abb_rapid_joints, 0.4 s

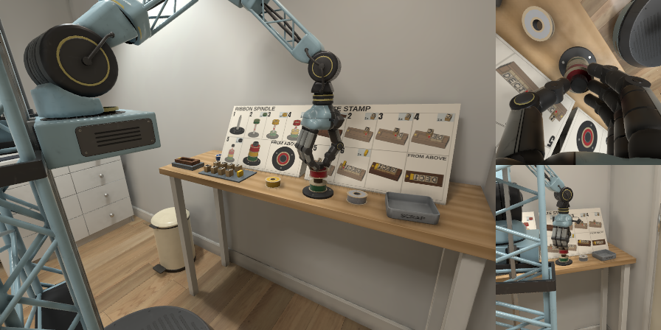R joints -13 52 -47 111 55 45 143, 623 -234 112, -2 2 -100, -86 50 3, 28, tips 0 -25 176, 30 22 178, 0 26 179, -30 22 178. Torso joints 576. Base. Camera -13 -654 347, 60 74 -31, 76 -65 -6
MoveAbsJ [-12.6,51.5,-47.0,110.8,54.7,45.5,143.3], vmax, fine, tool0;
g_MoveTo 27.9;
Set_thumb [0.0,-25.4,176.2];
Set_index [30.3,22.1,178.1];
Set_middle [0.0,25.7,178.9];
Set_ring [-30.3,22.2,178.1];
Set_torso [576.0];
Set_base [0.0,0.0,0.0];

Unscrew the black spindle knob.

MoveAbsJ [-11.0,50.1,-44.2,110.8,51.5,43.5,130.8], vmax, fine, tool0;
g_MoveTo 10.9;
Set_thumb [0.0,-8.4,168.8];
Set_index [30.3,14.3,174.5];
Set_middle [0.0,13.8,174.8];
Set_ring [-30.3,14.4,174.5];
